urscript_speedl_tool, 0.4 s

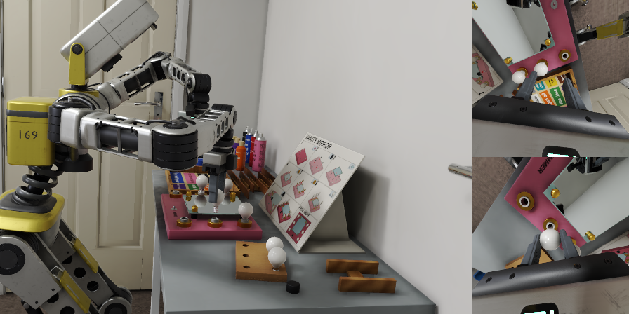R -24 321 1156, 0 100 0, 32 0 95, 37. L -108 253 1405, -1 100 0, -91 -1 40, 52. Base. Camera 430, 2 18 98, 100 -8 0

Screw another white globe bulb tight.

speedl(in_tool([0.001, 0.001, 0.017, 0.00, 0.00, 0.00]), a=5) # right
rq_move(175) # right
speedl(in_tool([-0.038, -0.052, 0.091, -0.02, 0.01, -0.68]), a=5) # left
rq_move(135) # left
set_base([0.000, 0.000, 0.000])
